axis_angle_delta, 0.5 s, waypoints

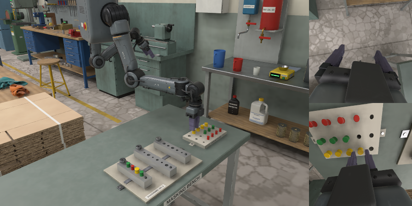R 295 -624 877, 0 1 -100, -91 -40 0, 28. L 430 202 1084, 57 0 -83, 0 -100 0, 94. Base. Camera -405 -1616 1526, 40 83 -39, 90 -44 -2

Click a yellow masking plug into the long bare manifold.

right position: 0.1 -0.1 -2.4; rotation: -0.37 -0.92 0.10 0.2
left position: 0.0 0.0 0.0
base: 0.0 0.0 0.0
